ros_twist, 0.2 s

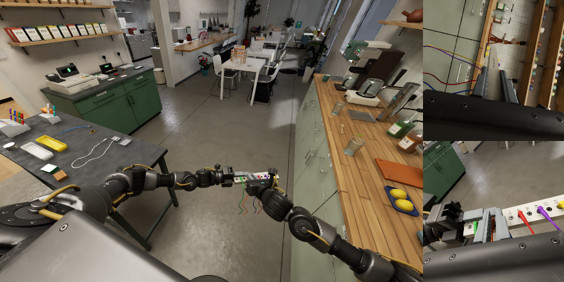R 570 35 156, 73 51 -46, 53 -84 -10, 9. L 588 54 121, 48 -88 -3, 1 -3 100, 20. Head 24 41. Camera 127 34 726, 69 31 -66, 41 -91 0

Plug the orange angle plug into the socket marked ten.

right_twist: {linear: {x: 0.000, y: 0.000, z: 0.000}, angular: {x: 0.00, y: 0.00, z: 0.00}}
right_gripper: {position: 0.010}
left_twist: {linear: {x: 0.000, y: 0.000, z: 0.000}, angular: {x: 0.00, y: 0.00, z: 0.00}}
left_gripper: {position: 0.000}
head: {pan: 0.00, tilt: 0.00}
